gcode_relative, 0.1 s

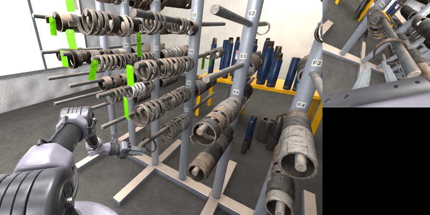R 652 -128 674, 36 -85 -39, -32 -50 80, 34. Camera -164 -201 1322, 91 -4 -41, -3 -100 2

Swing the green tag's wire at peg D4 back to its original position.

G91 G1 X-7.1 Y14.1 Z8.4 A1.9 B-1.2 C-0.8 S33.6
